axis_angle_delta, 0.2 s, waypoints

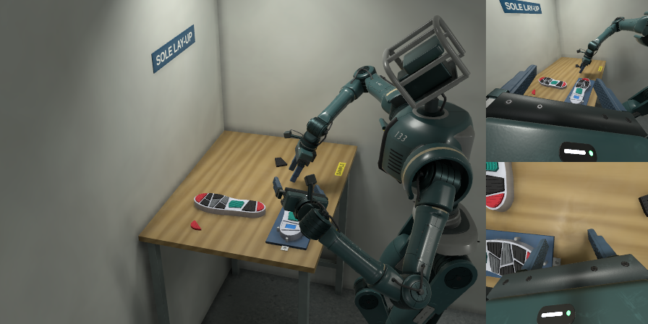R 419 -326 71, 42 1 -91, 2 -100 -1, 77. L 427 207 341, 18 -98 -7, -94 -15 -31, 110. Base. Camera 484 1578 1179, 6 -87 -49, -100 -5 -4

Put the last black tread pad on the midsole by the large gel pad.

right position: 1.5 -4.9 -0.4; rotation: -0.10 -0.09 0.99 3.5
left position: 0.0 0.0 0.0
